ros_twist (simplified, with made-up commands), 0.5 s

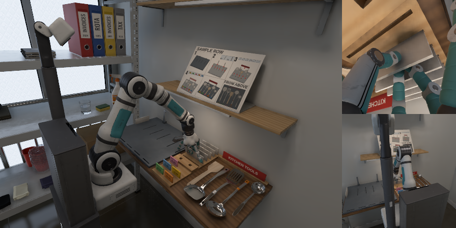R 602 -71 40, 25 -9 -96, 97 0 25, 2, tips 0 -8 146, 98 -32 141, 6 7 147, -6 7 147, -101 -33 140. Base. Camera -200 -707 748, 62 67 -41, 75 -66 6

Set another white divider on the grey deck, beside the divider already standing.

twist: {linear: {x: -0.042, y: 0.143, z: 0.048}, angular: {x: -0.03, y: 0.06, z: 0.43}}
gripper: {position: 0.000}
thumb: {thumb_x: 0.000, thumb_y: 0.000, thumb_z: 0.000}
index: {index_x: -0.002, index_y: 0.001, index_z: 0.001}
middle: {middle_x: 0.000, middle_y: 0.000, middle_z: 0.000}
ring: {ring_x: 0.000, ring_y: 0.000, ring_z: 0.000}
little: {little_x: 0.014, little_y: 0.004, little_z: 0.007}
cmd_vel: {linear: {x: 0.000, y: 0.000}, angular: {z: 0.000}}
